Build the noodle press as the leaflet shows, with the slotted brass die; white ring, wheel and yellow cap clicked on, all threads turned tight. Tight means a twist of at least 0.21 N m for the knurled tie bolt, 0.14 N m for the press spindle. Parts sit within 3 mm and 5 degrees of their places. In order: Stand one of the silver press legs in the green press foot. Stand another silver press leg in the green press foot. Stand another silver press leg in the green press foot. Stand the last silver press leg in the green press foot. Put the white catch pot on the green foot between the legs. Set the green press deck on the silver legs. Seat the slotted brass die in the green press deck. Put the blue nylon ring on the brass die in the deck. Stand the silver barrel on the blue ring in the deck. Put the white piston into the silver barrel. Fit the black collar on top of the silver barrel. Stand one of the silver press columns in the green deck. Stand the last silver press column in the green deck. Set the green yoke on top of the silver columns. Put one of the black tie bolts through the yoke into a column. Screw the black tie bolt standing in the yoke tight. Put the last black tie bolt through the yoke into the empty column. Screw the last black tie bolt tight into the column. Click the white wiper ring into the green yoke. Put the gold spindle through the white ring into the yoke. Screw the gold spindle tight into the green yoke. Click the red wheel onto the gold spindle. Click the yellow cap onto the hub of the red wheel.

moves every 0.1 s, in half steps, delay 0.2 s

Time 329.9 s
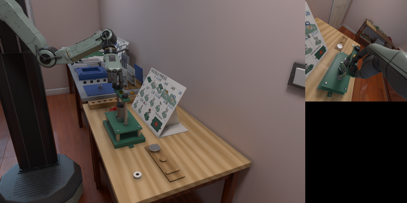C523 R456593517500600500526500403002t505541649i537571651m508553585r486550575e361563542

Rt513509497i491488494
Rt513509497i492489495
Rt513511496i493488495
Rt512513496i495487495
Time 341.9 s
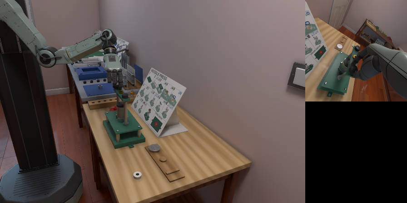C523 R456593517500600500526500403007t510537649i530573651m508553585r486550575e361563542

Rt511513496i496487496
Rt510515496
Rt503497500i498504500
Rt501495500i499507500
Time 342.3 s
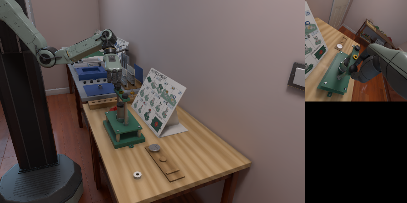C523 R455593518500600499526499404012t518533649i521575651m508553585r486550575e361563542

Rt499495500i502506500
Rt492499500i508502500
Rt485504500i514496500
Rt483509500i516492500
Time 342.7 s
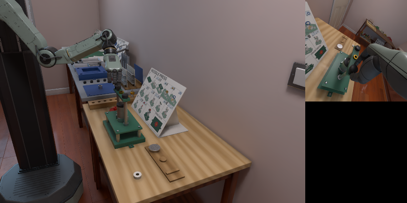C523 R456593518500600500526500404020t516528649i524581651m508553585r486550575e362563542

Rt489510499i511491499
Rt499511499i502490499
Rt508513499i494487497
Rt512514499i491485496
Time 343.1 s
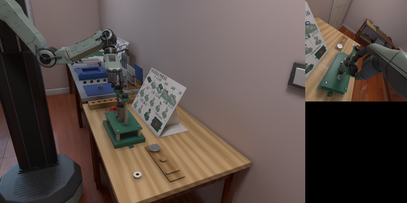C523 R456593518500600500526500403004t500539649i540571650m508553585r486550575e362563542

Rt512507500i493488496
Ri493489496
Rt513507499i493489496
Rt513508498i492489495
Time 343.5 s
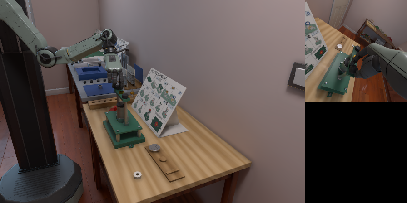C523 R456593518500600500526500403002t505540649i537571651m508553585r486550575e362563542

Rt514509497i492488495
Rt513510497i492488495
Rt513511496i493488495
Rt512513496i494487495
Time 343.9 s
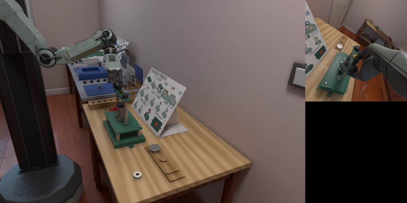C523 R455593517500600500526500403009t511535649i529574651m508553585r486550575e361563542

Rt511515496
Rt503498500i497502500
Rt501496499i499506500
Rt500495499i500506500
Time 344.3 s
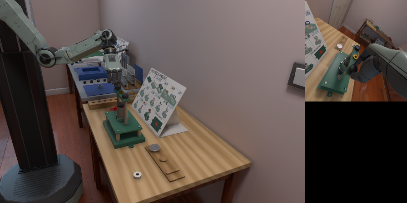C523 R455594518500600500526500404013t518532649i521576650m508553585r486550575e361563542

Rt495498500i505503500
Rt487502500i512498500
Rt483507500i516493500
Rt486510500i514491500
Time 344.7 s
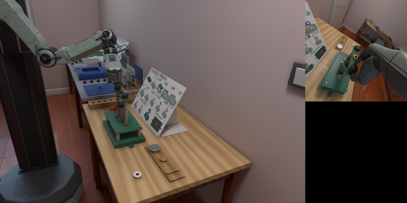C523 R456593518500600500526500404019t512529649i527580650m508553585r486550575e362563542

Rt495510500i506491500
Rt505512500i497488498
Rt511514499i491485496
Rt513508500i492488496
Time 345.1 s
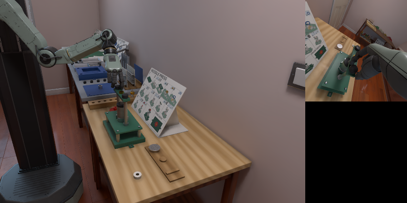C523 R456593518500600500526500403002t502541649i539570651m508553585r486550575e362563542

hold
Rt512507499i493489496
Rt512508498i492489495
Rt514509497i492489495
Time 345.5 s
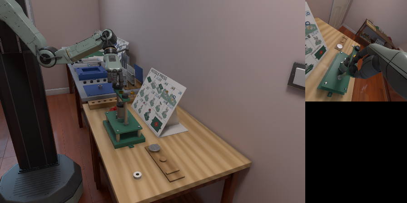C523 R456593518500600500526500403004t505539649i536571651m508553585r486550575e362563542

Rt514510497i492488495
Rt513510496i493488495
Rt512512496i494487495
Rt510514496i496487496
